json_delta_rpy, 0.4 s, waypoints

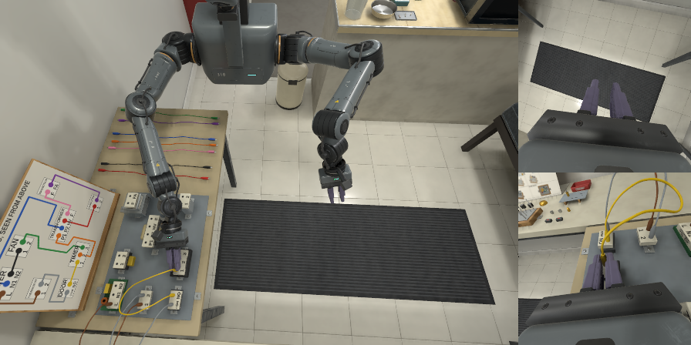R 875 -177 74, 88 9 -46, 11 -99 0, 10. L 648 372 168, 42 24 -88, 11 -97 -22, 24. Base. Camera 957 121 986, -44 -2 -90, -2 100 -1

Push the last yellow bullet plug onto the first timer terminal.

{"right": {"position": {"x": -6.3, "y": -0.6, "z": -21.9}, "rotation": {"roll": -0.3, "pitch": 1.3, "yaw": 0.0}, "grip": 0.00}, "left": {"position": {"x": -1.3, "y": 0.3, "z": -0.2}, "rotation": {"roll": 0.0, "pitch": 0.1, "yaw": 0.0}}}
